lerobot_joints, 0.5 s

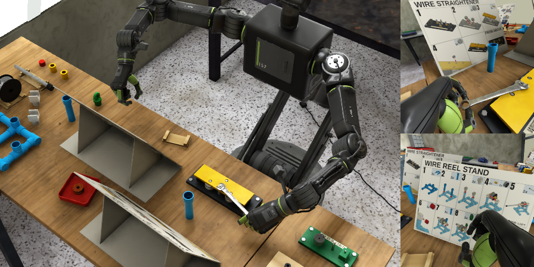R joints 104 67 -92 92 -77 54 -145, 554 -282 147, 2 52 -86, 100 -1 2, 8, tips 18 31 107, 18 63 108, 7 44 74, -10 40 66, -22 39 59. L joints 69 41 -45 54 94 -69 -5, 642 278 38, -10 -50 -86, -96 27 -4, 5, tips 19 -32 107, 20 -59 107, 6 -46 63, -11 -43 55, -22 -42 50. Torso joints 316. Base. Camera 1493 802 1497, -52 -44 -73, -63 78 -2
{"right_j1.pos": 104.0, "right_j2.pos": 66.8, "right_j3.pos": -91.8, "right_j4.pos": 92.3, "right_j5.pos": -76.9, "right_j6.pos": 53.6, "right_j7.pos": -144.9, "right_grip.pos": 8, "right_thumb_x.pos": 18.0, "right_thumb_y.pos": 30.8, "right_thumb_z.pos": 106.6, "right_index_x.pos": 17.7, "right_index_y.pos": 62.6, "right_index_z.pos": 107.8, "right_middle_x.pos": 6.7, "right_middle_y.pos": 44.0, "right_middle_z.pos": 73.8, "right_ring_x.pos": -9.8, "right_ring_y.pos": 40.2, "right_ring_z.pos": 65.6, "right_little_x.pos": -21.5, "right_little_y.pos": 39.4, "right_little_z.pos": 59.4, "left_j1.pos": 68.7, "left_j2.pos": 40.7, "left_j3.pos": -45.4, "left_j4.pos": 54.1, "left_j5.pos": 93.6, "left_j6.pos": -68.9, "left_j7.pos": -5.4, "left_grip.pos": 6, "left_thumb_x.pos": 18.7, "left_thumb_y.pos": -31.7, "left_thumb_z.pos": 106.6, "left_index_x.pos": 19.8, "left_index_y.pos": -58.6, "left_index_z.pos": 107.2, "left_middle_x.pos": 6.1, "left_middle_y.pos": -45.6, "left_middle_z.pos": 62.7, "left_ring_x.pos": -10.6, "left_ring_y.pos": -43.4, "left_ring_z.pos": 55.2, "left_little_x.pos": -22.1, "left_little_y.pos": -42.1, "left_little_z.pos": 50.2, "t1.pos": 316.0, "forward.pos": 0.0, "left.pos": 0.0, "turn_left.pos": 0.0}

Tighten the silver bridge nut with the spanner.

{"right_j1.pos": 103.9, "right_j2.pos": 66.7, "right_j3.pos": -91.9, "right_j4.pos": 92.1, "right_j5.pos": -76.8, "right_j6.pos": 53.6, "right_j7.pos": -145.1, "right_grip.pos": 8, "right_thumb_x.pos": 17.5, "right_thumb_y.pos": 31.5, "right_thumb_z.pos": 106.1, "right_index_x.pos": 18.3, "right_index_y.pos": 62.0, "right_index_z.pos": 107.9, "right_middle_x.pos": 6.7, "right_middle_y.pos": 44.0, "right_middle_z.pos": 73.9, "right_ring_x.pos": -9.9, "right_ring_y.pos": 40.2, "right_ring_z.pos": 65.7, "right_little_x.pos": -21.2, "right_little_y.pos": 38.7, "right_little_z.pos": 58.6, "left_j1.pos": 74.0, "left_j2.pos": 33.9, "left_j3.pos": -45.4, "left_j4.pos": 39.4, "left_j5.pos": 95.0, "left_j6.pos": -73.7, "left_j7.pos": -16.7, "left_grip.pos": 0, "left_thumb_x.pos": 19.2, "left_thumb_y.pos": -49.8, "left_thumb_z.pos": 96.2, "left_index_x.pos": 22.2, "left_index_y.pos": -41.9, "left_index_z.pos": 96.0, "left_middle_x.pos": 6.2, "left_middle_y.pos": -45.6, "left_middle_z.pos": 62.8, "left_ring_x.pos": -10.4, "left_ring_y.pos": -43.1, "left_ring_z.pos": 55.1, "left_little_x.pos": -21.7, "left_little_y.pos": -41.9, "left_little_z.pos": 50.5, "t1.pos": 316.0, "forward.pos": 0.0, "left.pos": 0.0, "turn_left.pos": 0.0}
